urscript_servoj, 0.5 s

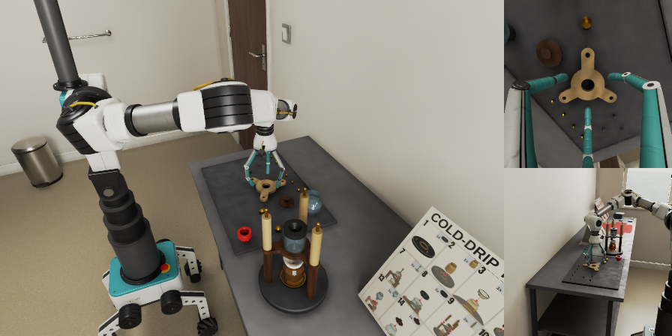R joints 112 37 -125 94 -76 65 109, 548 -145 818, -1 0 -100, -51 86 1, 92, tips 0 -53 199, 45 26 199, -46 26 200. Torso joints 287. Base. Camera 230 -982 1497, 25 78 -57, 94 -34 -5
servoj([1.9630, 0.6455, -2.1879, 1.6352, -1.3334, 1.1408, 1.9011])
rq_move(120)
set_thumb([0.000, -0.053, 0.199])
set_index([0.045, 0.026, 0.199])
set_middle([-0.046, 0.026, 0.200])
set_torso([0.287])
set_base([0.000, 0.000, 0.0000])

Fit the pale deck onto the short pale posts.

servoj([1.9246, 0.6354, -2.1960, 1.6199, -1.3565, 1.1082, 1.9049])
rq_move(119)
set_thumb([0.000, -0.052, 0.200])
set_index([0.045, 0.027, 0.199])
set_middle([-0.045, 0.027, 0.200])
